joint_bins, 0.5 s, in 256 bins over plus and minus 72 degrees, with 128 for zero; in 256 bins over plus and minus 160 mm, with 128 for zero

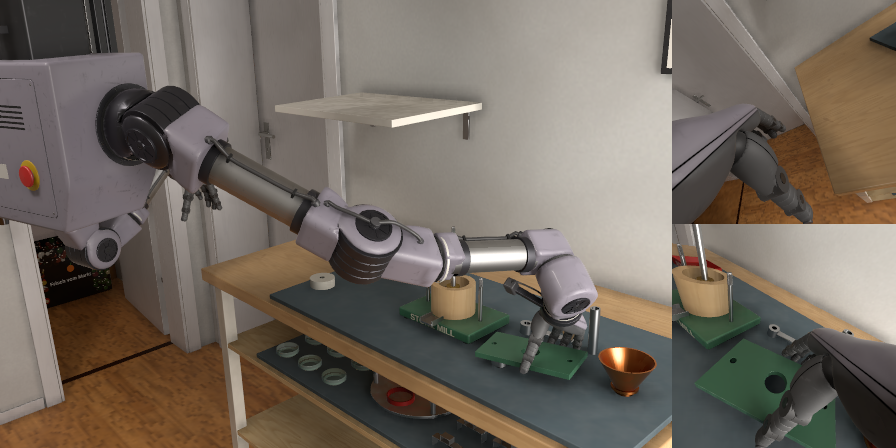R joints 20 56 45 90 -65 -42, 436 -669 41, 0 31 -95, 100 1 0, 96, tips 15 -13 123, 26 105 125, 5 106 126, -16 106 122, -39 100 104. L joints 21 2 108 2 -92 1, 556 281 150, 0 0 -100, -100 0 0, 96, tips 15 12 123, 26 -105 124, 5 -106 125, -16 -106 122, -40 -102 103. Torso joints 524. Base. Camera -636 -1012 641, 77 55 -30, 57 -82 -5

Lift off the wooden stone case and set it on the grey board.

110 144 158 140 132 150 255 128 128 128 128 128 128 128 128 128 128 128 128 128 128 128 128 128 128 128 128 128 255 128 128 128 128 128 128 128 128 128 128 128 128 128 128 128 128 128 128 128
